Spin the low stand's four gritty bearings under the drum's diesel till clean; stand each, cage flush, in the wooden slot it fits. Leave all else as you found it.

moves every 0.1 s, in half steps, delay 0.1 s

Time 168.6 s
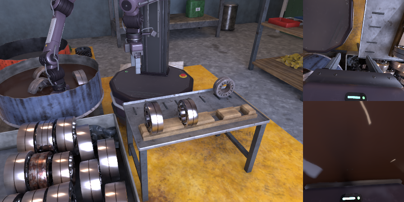C531 R378669506500600499541501591024e387545557 L480601487500600500528500404079e543507461

R503522513502614499500
R505522515502614499500
R505522515502612499500
R505522515502612499500
R505522515502612499500
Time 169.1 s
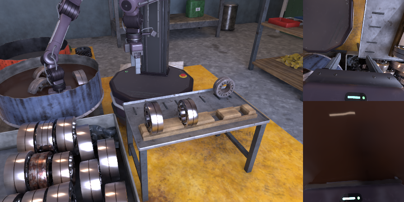C531 R378669506500600499599501511024e394551563 L480601487500600500528500404079e543507461

R505522515502614499500
R505522515502614499500
R506522513500612500500
R506522513499612498500
R508522512499614498500
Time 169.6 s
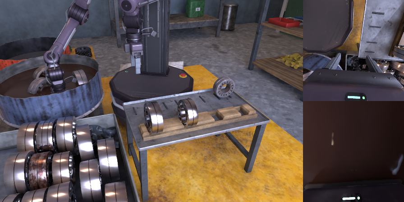C531 R377669507499600500560500420024e406558566 L480601487500600500528500404079e543507461

R506522510499614498500e549522502
R506522510499598498500
R508522509499520498500
R508522509499436498500
R508522509499398498500
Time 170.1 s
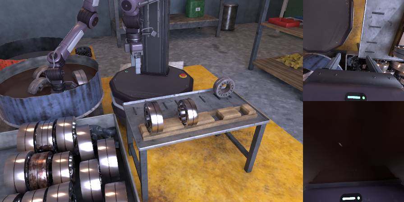C531 R377669507500600500506500400024e410560566 L480601487500600500528500404079e543507461

R508522509499390498500
R508522509499388498500
R508522509500386500500
R508522509502386499500
R506522510502388499500
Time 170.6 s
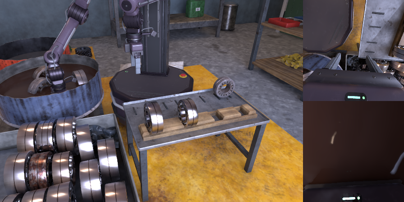C531 R377669507499600500583500444024e400555565 L480601487500600500528500404079e543507461

R506522510502388499500
R506522510502386499500
R506522510502386499500
R506522510502388499500
R506522510503388500500
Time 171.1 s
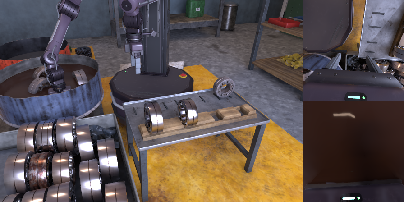C531 R377669507500600499585501553024e389547559 L480601487500600500528500404079e543507461

R506522510503388500500
R506522510503386500500
R506522510501386502500
R506522510501388502500
R505522512501388502500
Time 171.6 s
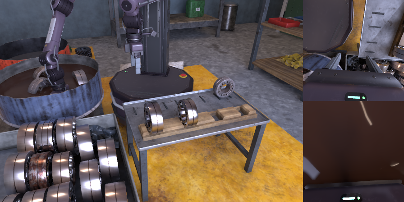C531 R378669506500600499497501600024e384542554 L480601487500600500528500404079e543507461

R503522513501388502500
R503522513501386502500
R503522513501386502500
R502522511500386503500
R502522511500388503500
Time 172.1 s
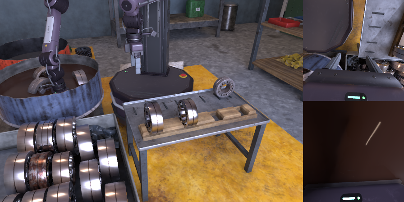C531 R378669506501600500412501548024e381537548 L480601487500600500528500404079e543507461

R501522513500396503500
R501522513500432503500
hold
R501522513500494503500
hold
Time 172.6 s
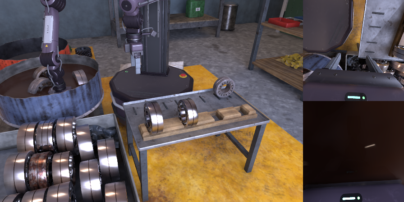C531 R378669506501600500401501490024e380536545 L480601487500600500528500404079e543507461

hold
R501522513500544503500
R501522513500590503500
R501522513501608502500
R502522511501612502500
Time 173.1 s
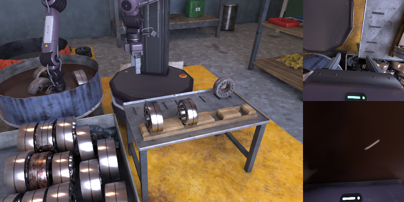C531 R378669507501600500405501532024e381538548 L480601487500600500528500404079e543507461

R502522511501614502500
R502522511501612502500
R502522511501612502500
R504522510501612502500
R504522510503612500500
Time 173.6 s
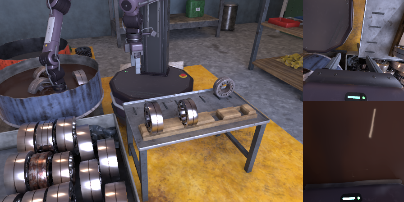C531 R378669507500600499479501598024e384542554 L480601487500600500528500404079e543507461

R504522510502614499500
R504522510502614499500
R504522510502612499500
R504522510502612499500
R504522510502614499500
